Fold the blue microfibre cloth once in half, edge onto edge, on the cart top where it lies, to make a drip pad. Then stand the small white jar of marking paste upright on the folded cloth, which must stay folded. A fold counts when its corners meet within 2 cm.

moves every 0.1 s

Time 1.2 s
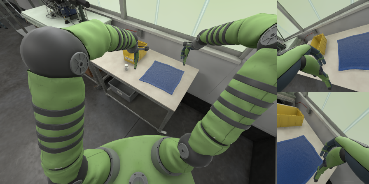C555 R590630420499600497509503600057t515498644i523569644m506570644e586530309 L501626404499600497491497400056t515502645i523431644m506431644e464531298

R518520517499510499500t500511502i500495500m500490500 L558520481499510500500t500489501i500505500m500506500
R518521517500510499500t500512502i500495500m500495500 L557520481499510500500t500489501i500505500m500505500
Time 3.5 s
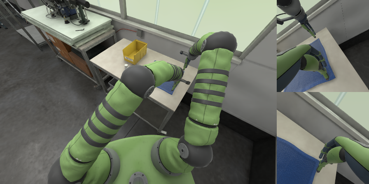C555 R609666439496600494552507585026t515520647i523561644m506561644e576554344 L573666381496600494448493415025t515479647i523439644m506438643e502559305

R498497498 L499497498
hold
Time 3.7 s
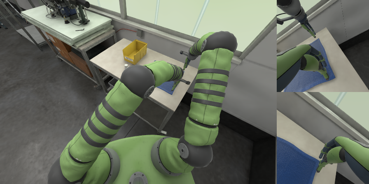C555 R609666439496600494552507585026t515520647i523561644m506561644e576554343 L573666381496600494448493415025t515479647i523439644m506438643e502559305

hold
hold
R499502499 L499503499
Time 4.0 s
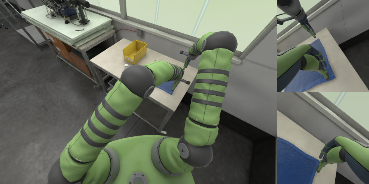C555 R609665439496600494552507585026t515520647i523561644m506561644e575554343 L573666381496600494448493415025t515479647i523439644m506438643e502559305

R500516501 L499516499
R500530502 L499531500
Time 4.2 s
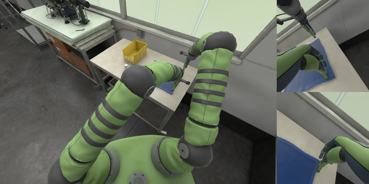C555 R609667439496600494552507585026t515520647i523561644m506561644e575555344 L573667381496600494448493415025t515479647i523439644m506438643e502560306

R500537502 L499537500
R500532501 L499532500
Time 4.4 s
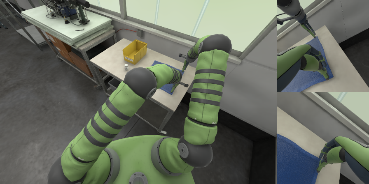C555 R609674439496600494552507585026t515520647i523561644m506561644e575559347 L573674381496600494448493415025t515479647i523439644m506438643e504564307

R499519499 L499519499
R499509498 L499510498
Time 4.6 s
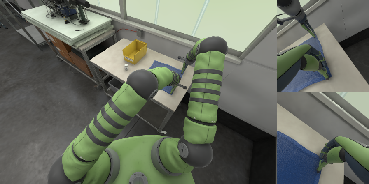C555 R609679440496600494552507585026t515520647i523561644m506561643e575562349 L573679381496600494448493415025t515479647i523439643m506439643e505566307

R499505498 L499506498
R500505498i500501500 L499505498
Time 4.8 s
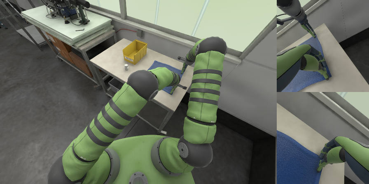C555 R610679440496600495552506585026t515520647i523561644m506561643e575562349 L573679382497600494448494415025t515479647i523440643m506439643e506566308

R500504498 Lt500501500i500499501
R500503498t500501500m500501501 L498504498i501498501m500499501
Ri500502501 L498503498
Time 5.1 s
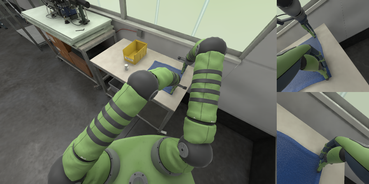C555 R610679440496600494552507585026t515519647i523560643m506560643e576562350 L573679382497600494448494415025t515479647i523440643m506439643e506566308

Rm500502501
Rt500502500 Li500497501m500499501
R499502497i500503501
hold
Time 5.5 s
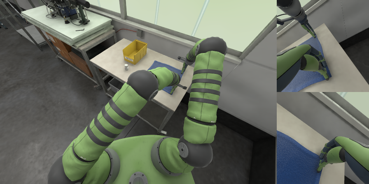C555 R610679440496600494552507585026t515520647i523561643m506561643e575562349 L573679382497600494448494415025t515479647i523440643m506439643e506566308

Li501497501m500498501
Ri501503501m501502501
Rt500504500i501498501m500498501 L499503499t500497500i500501501m500502501
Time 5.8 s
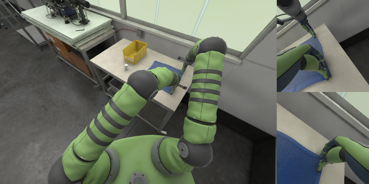C555 R610679440496600494552507585026t515521647i523561644m506561644e575562349 L573679382497600494448494415025t515479647i523440644m506439643e506566308

R498502495t500505500i500496500m500495500 L500503501t500495500i500504501m500504501
R497502493t500505500i500495500m500495500 L502503503i500505500m500505500
